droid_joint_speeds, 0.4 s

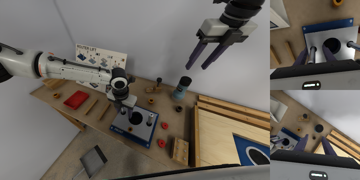R joints 131 58 -108 103 105 -94 48, 465 -310 299, 21 -2 -98, -9 -100 0, 60. L joints 102 14 -114 101 97 -67 53, 405 25 49, 1 1 -100, -50 -86 -1, 61. Torso joints 385. Base. Head -6 47. Camera 150 -8 514, 68 -7 -73, -10 -99 0

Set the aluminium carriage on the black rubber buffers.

[0.00, 0.00, 0.00, 0.00, 0.00, 0.00, 0.00, 0.53, -0.04, -0.01, -0.02, -0.02, -0.04, 0.03, 0.00, 0.60, 0.000, 0.000, 0.000, 0.000, 0.00, 0.00]
